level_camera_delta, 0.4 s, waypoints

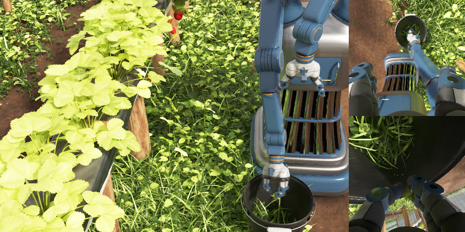R 311 1326 1198, -5 82 -57, 75 -35 -56, 4, tips 0 -14 115, 16 10 119, -16 16 117. L 373 878 1257, 0 100 0, -99 0 15, 115, tips 0 72 116, 15 -71 117, -15 -71 117. Camera 1621, -4 61 79, 100 7 0

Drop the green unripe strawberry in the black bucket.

R500500500500500500509t500494500i500507499m501505500 L500500500
